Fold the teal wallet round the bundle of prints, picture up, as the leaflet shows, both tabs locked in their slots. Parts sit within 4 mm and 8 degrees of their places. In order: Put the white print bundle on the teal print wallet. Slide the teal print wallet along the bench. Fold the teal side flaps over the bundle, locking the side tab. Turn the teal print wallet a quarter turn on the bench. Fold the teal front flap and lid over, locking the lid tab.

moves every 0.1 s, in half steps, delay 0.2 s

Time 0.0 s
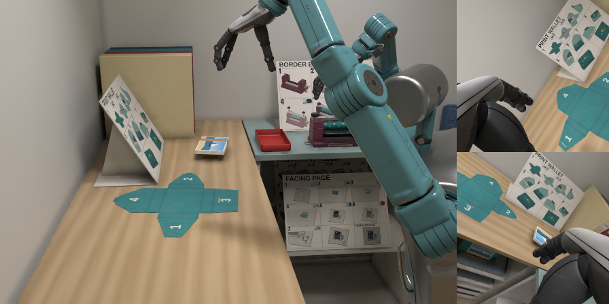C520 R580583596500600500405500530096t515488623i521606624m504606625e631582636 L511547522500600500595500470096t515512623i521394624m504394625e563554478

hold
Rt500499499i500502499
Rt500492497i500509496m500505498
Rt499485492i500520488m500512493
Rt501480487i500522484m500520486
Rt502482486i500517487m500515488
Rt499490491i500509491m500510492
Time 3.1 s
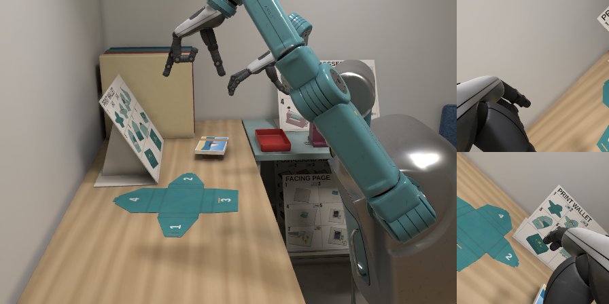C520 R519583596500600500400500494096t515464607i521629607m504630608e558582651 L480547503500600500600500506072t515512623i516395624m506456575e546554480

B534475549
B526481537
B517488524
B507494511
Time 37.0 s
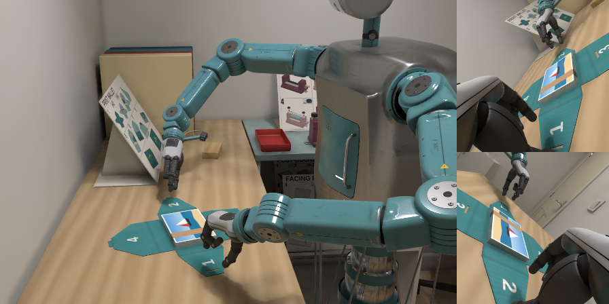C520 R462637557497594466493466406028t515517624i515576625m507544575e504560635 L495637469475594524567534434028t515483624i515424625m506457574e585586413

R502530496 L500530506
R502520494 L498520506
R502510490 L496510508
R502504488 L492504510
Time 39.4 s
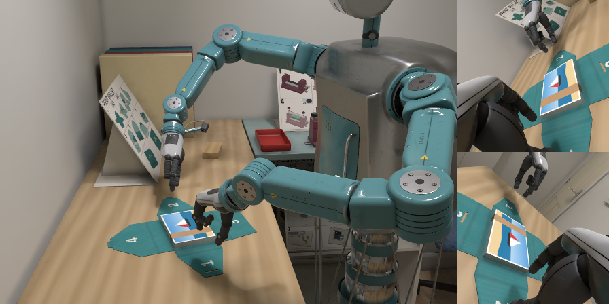C520 R464631547499599485493485401027t515518625i515576625m507544575e500546623 L490629478486598514570520431027t515482624i515424625m506457574e573582415

R502488492514500500500e501476468 L494486510492500490500
R496488510502500500500e502498510 L502490494498500498500
R489504540484500501500e505544576 L511506470510500512500e508498496
R484528567470500501500e514598624 L518530449521500521500e577514469
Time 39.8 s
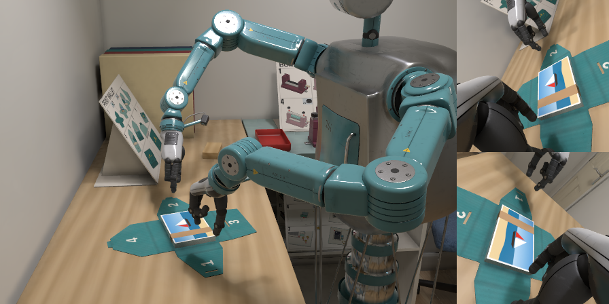C520 R465629544500600504493504400028t515517625i515576625m507544575e499537610 L489626481496600504571506430027t515482624i515424625m506457574e565579419

R482554571464500501500e522632619 L522556447527500527500
R482564557464500503500 L520566453525500527500
R489546532478500503500 L511546468515498518500
R496518512 L502518486
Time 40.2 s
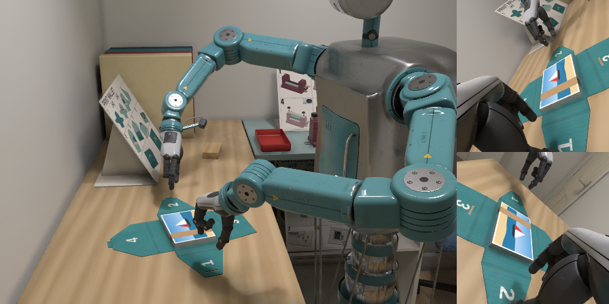C520 R462633554499599486493486401028t515517625i515576626m507544575e502553630 L492631473484597517569523432027t515482624i515424625m506457574e578582414

R500500500498500500500
hold
hold
R504508494488502500500 L506514500502502502500
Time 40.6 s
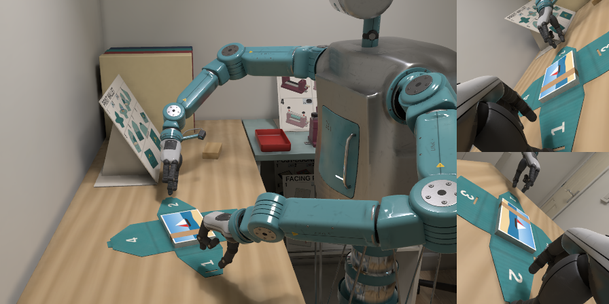C520 R461639558498597476493476403028t515517625i515576625m507544575e505563636 L493637469476594523568533434027t515482624i515424625m506457574e583585413

R506516490478502501500 L512528500
R506522494484500503500 L508528504
R504518494494500502500 L500520506
R502510490 L496512508
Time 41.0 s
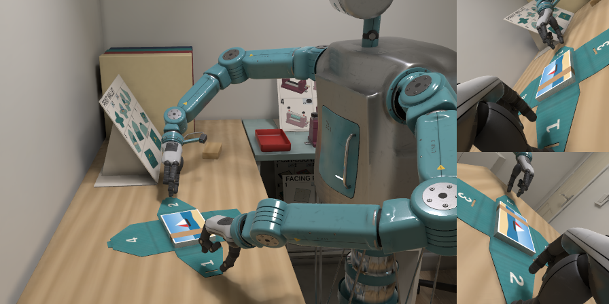C520 R462641556498595469492469405028t515517625i515576625m507544575e506568637 L494640469476594524567534434027t515482624i515424625m506457574e584587414

R502508488 L494504508
R502508486 L492504510
R504506486 L492504510
L494502508
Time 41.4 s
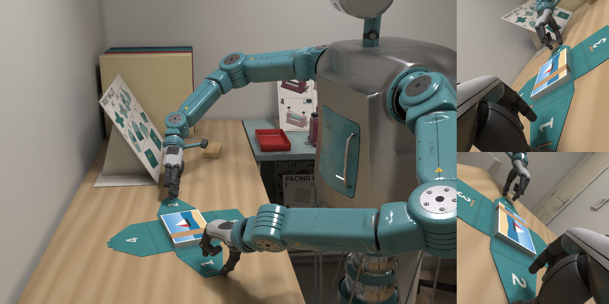C520 R462642554497594466493466406028t515517624i515576625m507544575e506571637 L494642471475594524567534434027t515482624i515424625m506457574e583588414

R504504494 L496502506t501500500
R502502496t501503500 L498498504
R502498496 L498494504t501498500
R502494496t501504500 L498488502t502497500
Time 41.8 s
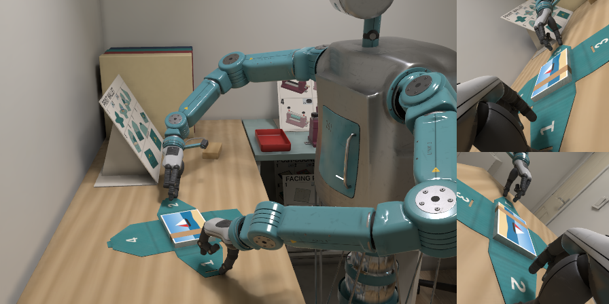C520 R462642553497594467493467406030t514515625i515576626m507544575e506570636 L493642472476594523567534434030t514485624i515424625m506457574e582588415

R502490496t501505499 L498484502t502496500
R502484496t502506499 L500482504t502495500
R502482496t502507499 L500480504t502494500
R504480496 L498478506t502493500
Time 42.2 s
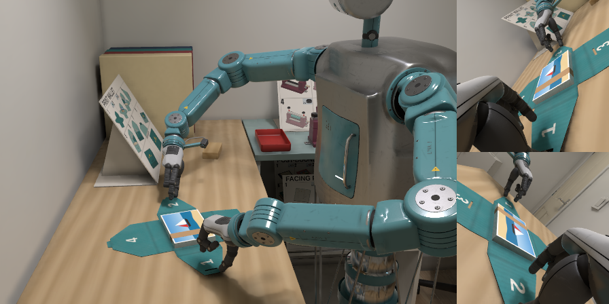C520 R462641553497594467493466406031t514514625i515576625m507544575e506570636 L492640472476594524567534434031t514486624i515424625m506457574e582587414

R504480494t503508500 L496476506t503492500
R504478490500500498500 L496472510
R506478486504500498500t503508500 L494472514498500496500t503491500
R507476476516498497500t503509499 L489472522492500488500t503491500
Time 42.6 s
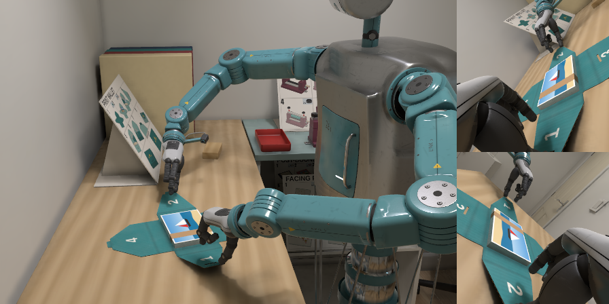C520 R462637552497594466493466406031t514515624i515576626m507544575e506567637 L492636473476594523567534434031t514486625i515424625m506457574e582586414

R509476466530498497500t504510499 L487476526483500483500t503490499e448476510
R509478460538500497500 L485480525481500483500
R511484462538500497500t504512499 L487486522485500484500t504489499
R509490466534502497500e485436422 L487490522485498484500
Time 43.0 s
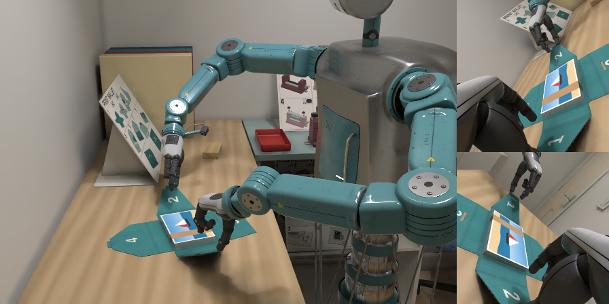C520 R463632549498597478493478403031t514514625i515576625m507544575e503557632 L491630476483597517569524432031t514486625i515424625m506457574e576582414

R507494474526502497500t504513499 L489490522485500484500t503489499
R502492490514500498500 L492488512492500490500
R498494508502500500500t504513498e502502510 L500492494500500498500
R489510538484500501500e508552570 L509510470512500512500
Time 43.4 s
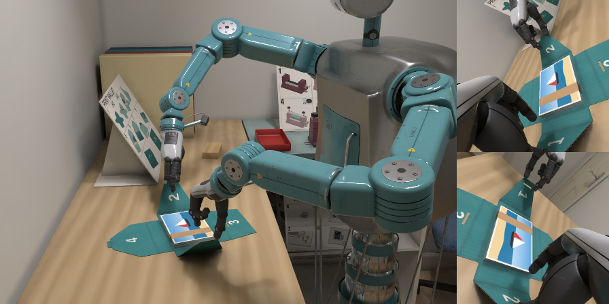C520 R465629543500600502492502400030t515515625i515576626m507544575e499542616 L489626480494600505571508430028t516483625i515424625m506457574e566578418

R482530569470500501500t501505499e522594611 L516532449523500521500t500496499
R481552573462500501500t499502500e532616605 L520556447527500527500t499499499
R484564557464502503500t498495501e533614573 L518566453525500525500t498505500
R491546532478502503500t497492501 L511546468515498518500t497508501
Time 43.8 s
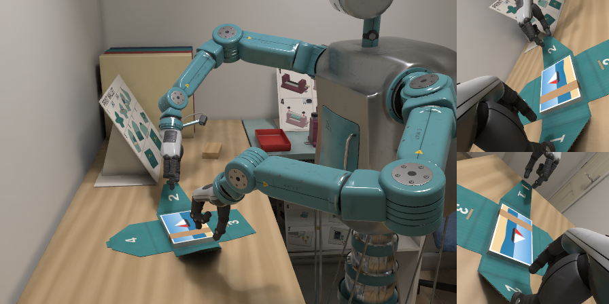C520 R463631550500600493493493400019t519526623i515576625m507544575e501551627 L490628475488599512570517431020t518475624i515424625m506457574e573580415

Rt497492501 Lt498507501
L500502498
Rt499497500
hold
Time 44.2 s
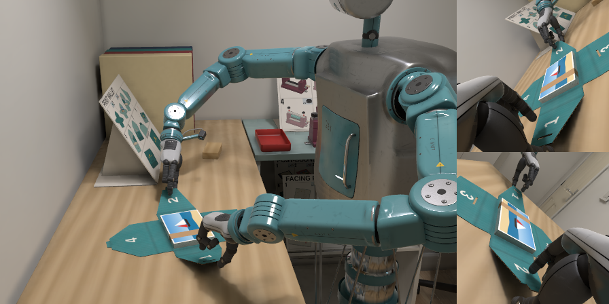C520 R461639557498597476492476403025t516520624i515576625m507544575e506566637 L492637469476594523567534434026t515481624i515424625m506457574e583585413

Rt500499500
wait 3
R482510495492500500500
R466518491486500500500 L498502502
R471522485500500500500 L494510506504500504500
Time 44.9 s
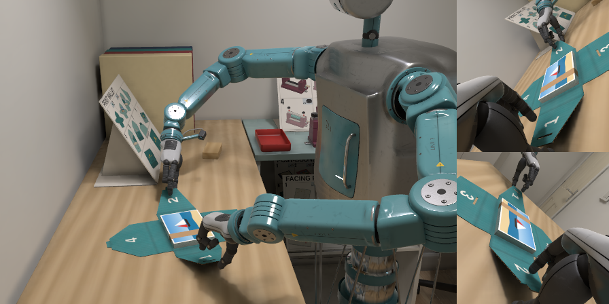C520 R461639557498597476492476403028t515517624i515576625m507544575e506566637 L492637468476594523567533434027t515482624i515424625m506457574e583585413

R489516480522500499500 L490516512508500510500
R499510480534502499500 L489514522508502508500
R501508484536502499500 L489502530
R500510490532500497500 L485472537502500502500
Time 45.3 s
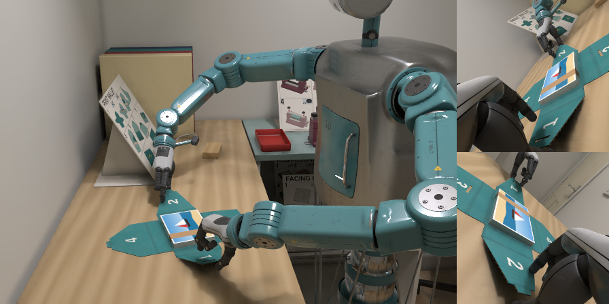C520 R456643554499598482492482402028t515517624i515576625m507544575e503569630 L491639471472592527566538435027t515482624i515424625m506457574e583587414

R500512494524500497500i500501500 L485444541
R502508496514500500500 L482434549
L478438559
Rt500501500i500503500 L472452571
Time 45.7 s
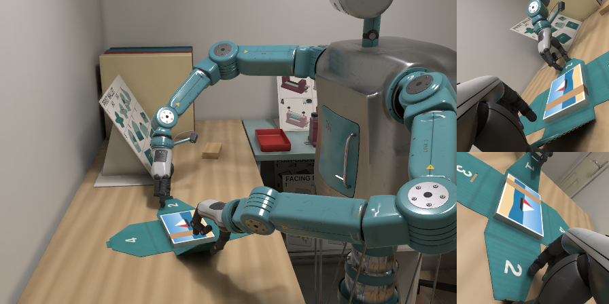C520 R456644552500600501492501400028t515516624i515575625m507544575e498560620 L488632479471592528565540436027t515482624i515424625m506457574e579587415

L471468577
Rt501502500 L469486583498500498500e435508536
Ri500503501 L467504583494500494500
L469522575492500492500
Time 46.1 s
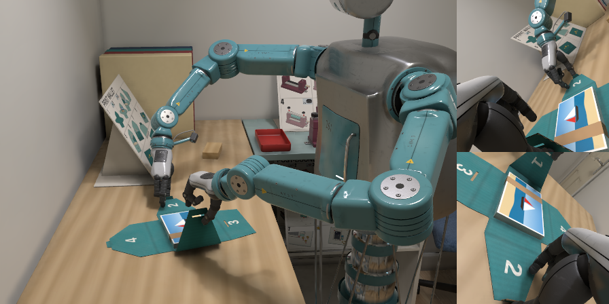C520 R456645552500600502491502400028t515517624i515575625m507544575e498559619 L482623494472592528565540435028t515483624i515424625m506457574e569585419

Ri500504501 L474532563492500492500
L482536547492500492500
L485534533494500492500
L492526514494498492500
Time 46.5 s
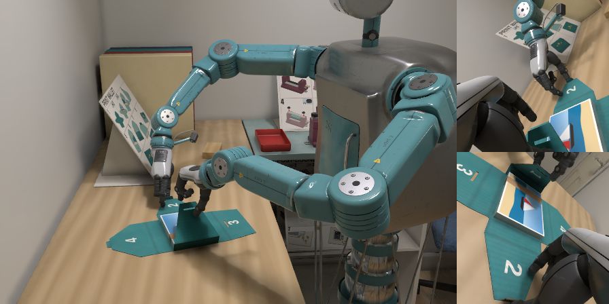C520 R456644552500600502491502400027t515517624i515575625m507544575e498559619 L477628509477595523567532433028t515483624i515424625m506457574e555589429

Ri500505501 L500520496492498492500
L504516486488500490500
L503514482486502486500
L499512484483506485500
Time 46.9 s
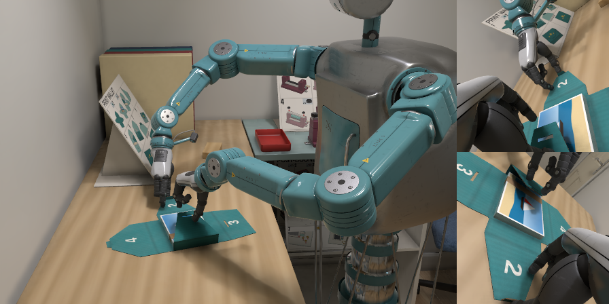C520 R456644552500600502491502400027t515517624i515575625m507544575e498559619 L476633511483597517569524432027t515482624i515424625m506457574e551590434

L499510484481512483500
Ri500506500 L499506470483520485500t500501499
L500508452488524488500t500501500
L500510444498526496500
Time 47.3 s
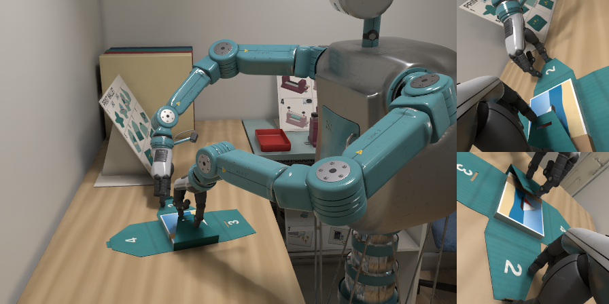C520 R456644552500600502491502400027t515518624i515575626m507544575e498559619 L477635507495600505566507425027t515482624i515424625m506457574e547586436

L500512446506522502500
L503514464510510508500t500499500
Rt500500499 L504510486510496510500
Rt500500499 L504506498512488510500
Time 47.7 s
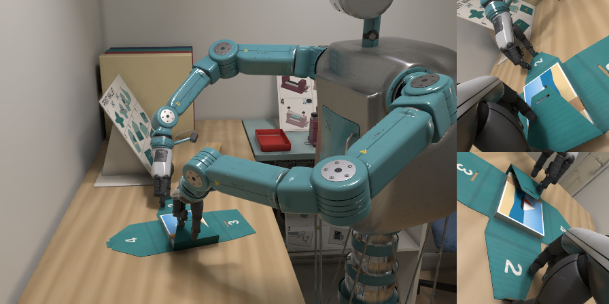C520 R456644553500600502491502400027t515518624i515576625m507544575e498559619 L477637496497600505553506416029t515484624i515424625m506457574e549585434

Rt499500500 L504508500514486508500
Rt500500501 L504508502514482510500e525508483
Ri499506501 L504506502510478510500e525506481
L506504504506476506500
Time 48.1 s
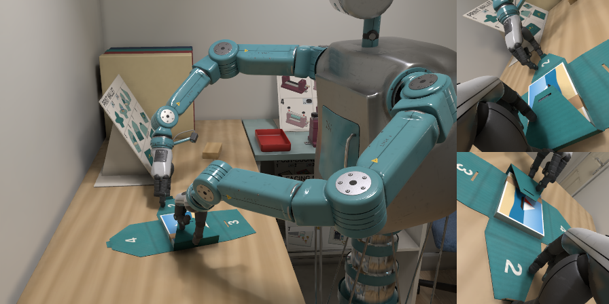C520 R456644553500600502491502400028t515517624i515576625m507544575e498559619 L478639495490598514559518421028t515483624i515424625m506457574e554589430

L506502506504476502500i501500501
L504500506502476500500
L504502506500476500500
Ri500507500 L502502504498478498500
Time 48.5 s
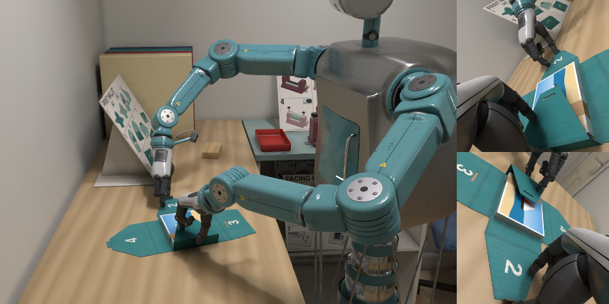C520 R456644553500600502492502400028t515517625i515576626m507544575e498559619 L479639496483597516571523434028t515483624i515423626m506457574e559590427

L500502504496482494500t501500500i500501499
Rt501501499 L498504504494488490500i499501499
L498506504492494488500
L498506502
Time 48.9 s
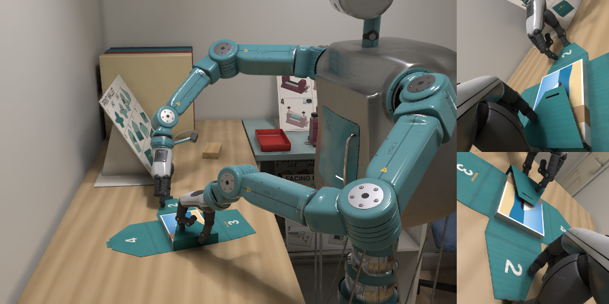C520 R456644553500600502492502400028t515517625i515576625m507544575e498559619 L479640497484598511581520444028t515483624i516424626m506457574e560593428

hold
L500504498i500499500
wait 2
R502506496504500498500t500501501 Lt501499500
R504504494506500498500
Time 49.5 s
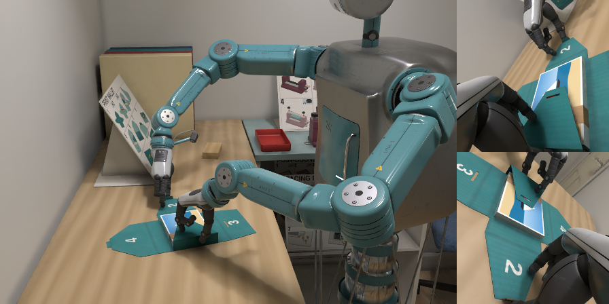C520 R456644553500600502491502400028t515517624i515576625m507544575e498559619 L479640497487599508582515445028t515483624i515424625m506457574e557593430

R506504490506500500500 Li500499501
R508504486i500505501
R508506486498500500500i500504501
R506506490492500500500 Lt502499500
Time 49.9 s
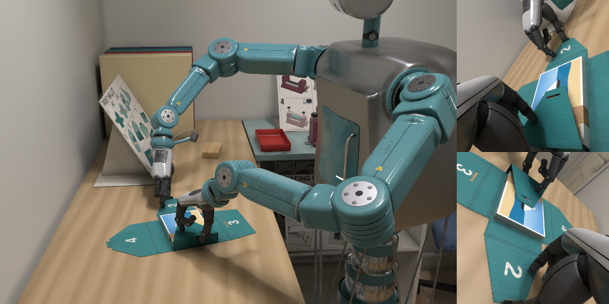C520 R457644551500600505491505401029t515517625i515578625m507544575e497557618 L479640497487599508582515445028t515483624i515424625m506457574e557593430

R504508496490500498500i500502500
R504508498492500498500
Rt501501499i500501500
Rt501501499i500497500 Lt500498501
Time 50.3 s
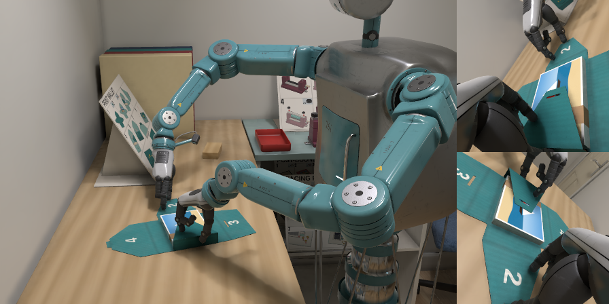C520 R458644550500600500491500400030t515517625i515580626m507544575e497559619 L479640497487599508582515445028t516483624i515424626m506457574e558593430

R500506500498500500500i500496499
Rt501503499i500497499 Lt500498500
R502496502494500500500t501514498i501488498m500500498
R502482502490500500500t502523496i502481496m500500497 Li499499499
R502468506482500501500t501519497i502482497m500500497
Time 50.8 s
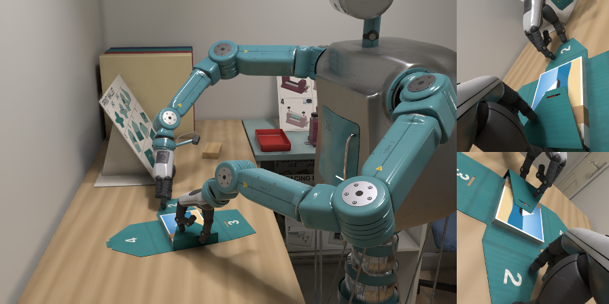C520 R458645549499600499491499400029t515516624i515577625m507544575e498560619 L479640497487599508582515445028t515483625i515424626m506457574e558593430

R504462510474500501500t499490502i499508502m500500501
R507468520470498503500 Li499500500
R505478528468500503500t499487503i499511502
R503496530468500501500t500491501i500507500 Li500501500
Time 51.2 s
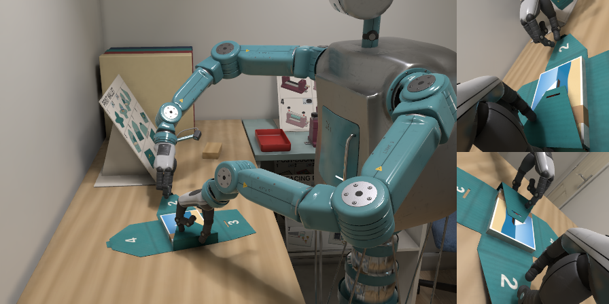C520 R458639550499599487491487401004t516534622i516562623m507544572e500561627 L479640497487599508582515445028t515482625i515423625m506457574e558593430

R501512526470500501500t500493500i500506500
R503526518474500503500 Lt500499499
R504530508480500503500
R504522502488500500500 Li500501501
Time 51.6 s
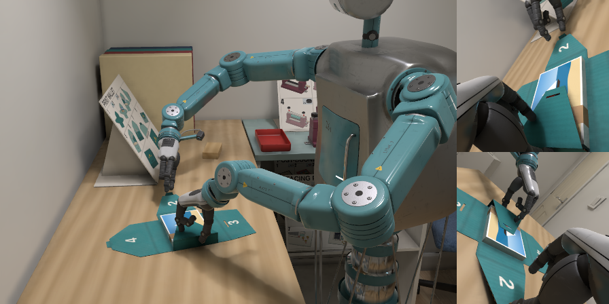C520 R459637555497594465492465407029t515517625i515577625m507544574e507571638 L479640497487599508582515445028t515483625i515423625m506457574e557593430

Lt500499500
hold
hold
R502502490
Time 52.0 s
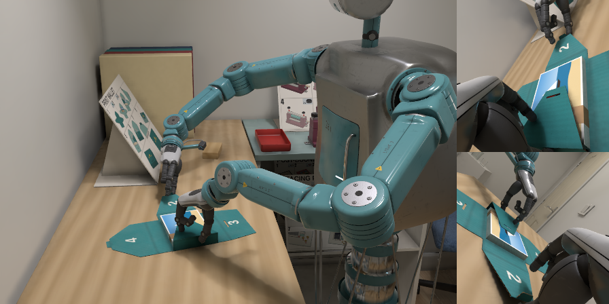C520 R460641556496590456492456411034t515513624i515580626m507544574e510578640 L479640497487599508582515445028t515483624i515423626m506457574e558593430

R505502480 Li501501499
R507502476
R507500478
R507500480
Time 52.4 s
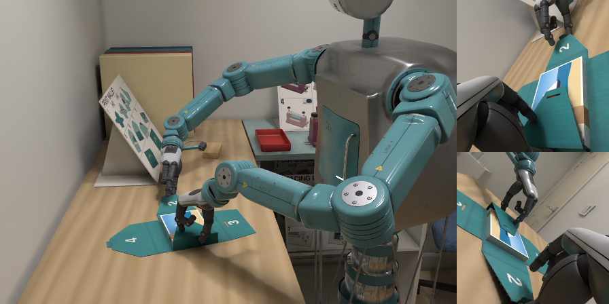C520 R461641554496590456492456411034t515513624i515580626m507544574e509578639 L479640497487599508582515445028t515483624i515423626m506457574e558593430

R507500480
R507494478504500500500 Li500502501
R507486478508500500500
R505474480 Lt501499501
